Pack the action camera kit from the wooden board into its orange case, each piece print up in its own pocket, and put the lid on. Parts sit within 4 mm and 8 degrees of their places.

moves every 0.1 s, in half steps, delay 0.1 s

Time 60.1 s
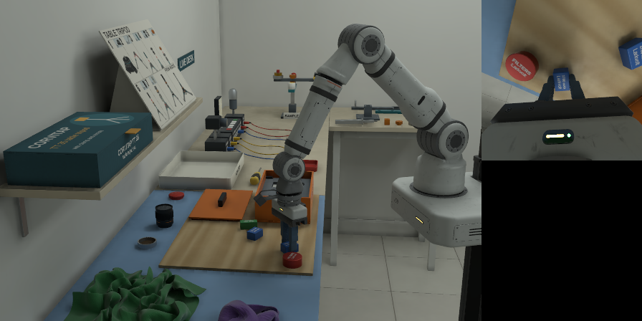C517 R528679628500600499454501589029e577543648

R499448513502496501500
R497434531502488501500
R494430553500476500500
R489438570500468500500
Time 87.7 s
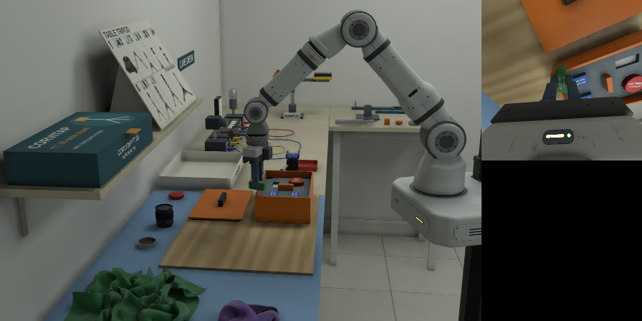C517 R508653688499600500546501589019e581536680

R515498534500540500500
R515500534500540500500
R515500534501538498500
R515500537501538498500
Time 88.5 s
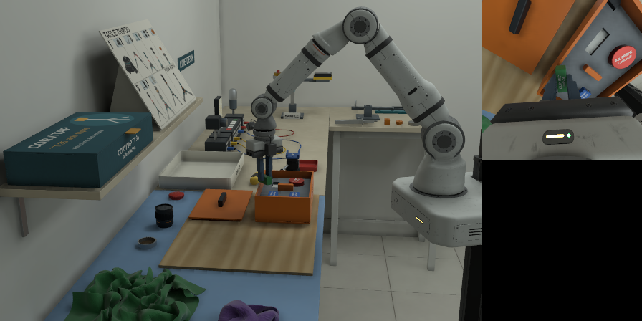C517 R514653702499600500586501551019e584534687

R515500534500538500500
R517500536500540500500
R515500534500540500500
R515500537500538500500
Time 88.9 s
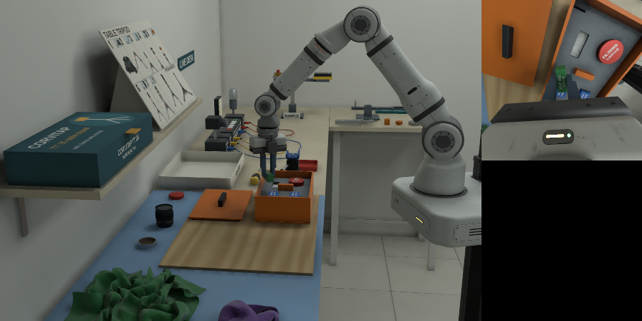C517 R517653709499600500597501525019e585533690

R514500539501538498500
R517504544501538498500
R520508547500534500500
R520520544500524500500
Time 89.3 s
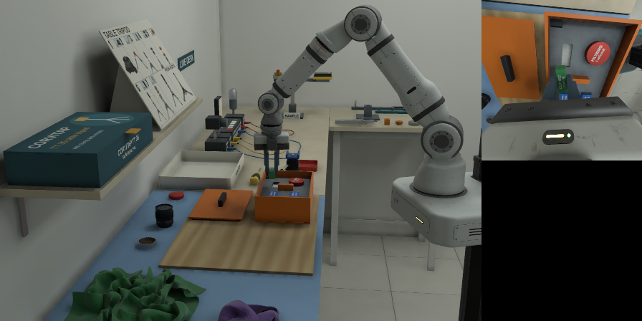C517 R521653717500600500600500498019e587533694

R517532536500516500500
R509534521
R503524508
R500512500
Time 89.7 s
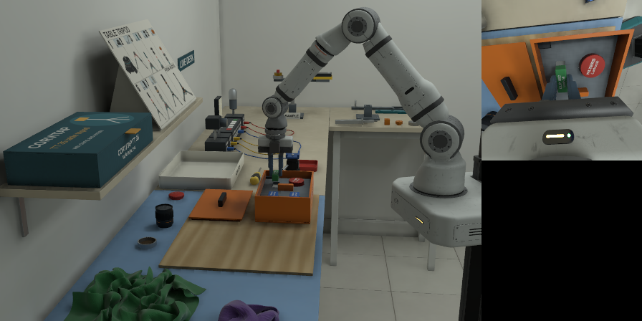C517 R524659725500600500599500485019e586535698

R500504500
R500500500
hold
hold
R500502500
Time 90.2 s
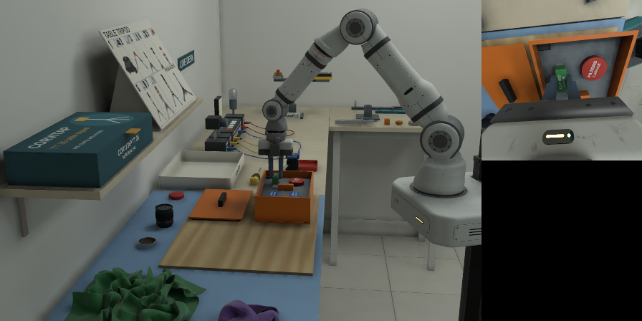C517 R524661725500600500599500485019e585536699

R498504499
R498508499502500501500
R498508499
R500510500
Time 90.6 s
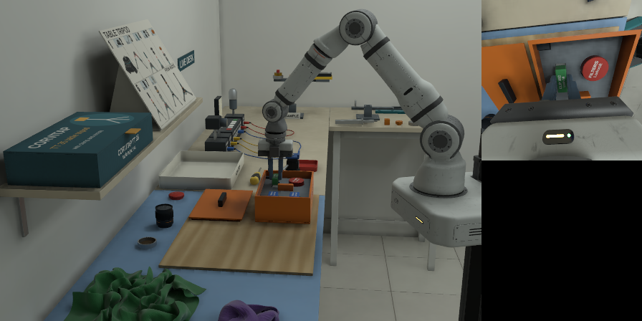C517 R524662725499600500599501485019e584536699

R499510502
R500512500
R500512500
R500512500
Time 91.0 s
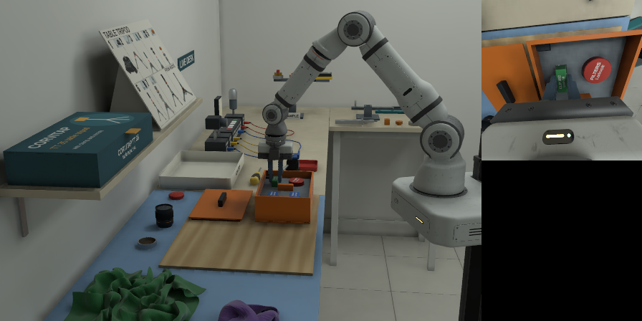C517 R524664725499600500599501485019e583537699

R500512500
hold
hold
R500502500500500500511
